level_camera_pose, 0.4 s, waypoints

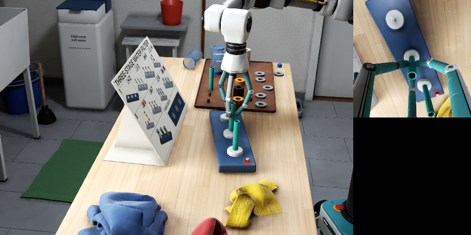R 177 711 1421, 0 100 0, 62 0 -79, 12, tips 0 -13 199, 11 6 200, -11 6 200. Base. Camera 1642, 0 46 89, 100 0 0
R544678605500600500562500421012t500500500i500500500m500500500 B500500500

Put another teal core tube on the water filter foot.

R544680605500600500562500421000t500504499i493495497m508495497
